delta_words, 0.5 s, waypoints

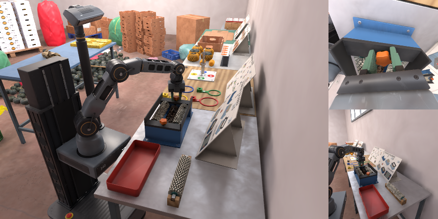R 65 641 1232, 0 100 0, 100 0 6, 34. Base. Camera 757, 0 51 86, 100 1 0

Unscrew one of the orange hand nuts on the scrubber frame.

R left 1 ccw 59 close 34 B500500500
